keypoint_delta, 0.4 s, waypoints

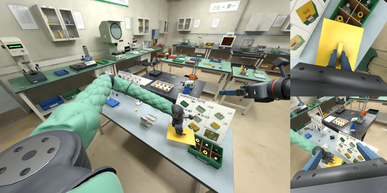R 400 231 375, -19 54 82, 97 -4 25, 110. L 261 629 431, 31 95 -9, -27 0 -96, 13. Base. Camera 756, 0 57 82, 100 0 0

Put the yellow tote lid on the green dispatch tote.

R501500499500500500500500500 L611510439493500495495500466 B500500500
